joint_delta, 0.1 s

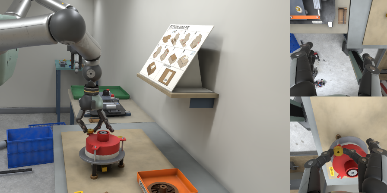R joints 106 37 -115 119 -71 3 164, 451 -170 155, 1 -1 -100, 100 10 1, 20, tips 0 -20 145, 23 78 145, 0 17 146, -23 84 143. L joints -8 132 7 126 -60 30 -130, 398 392 312, 0 0 -100, 0 -100 0, 126, tips 0 76 145, 23 -74 147, 0 -74 147, -23 -74 147. Torso joints 825. Base. Camera 372 -1280 572, 25 94 -23, 97 -24 8

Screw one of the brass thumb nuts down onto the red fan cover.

R501501499500500501489485t500508497i500500500m500488496r500502499 B500500500
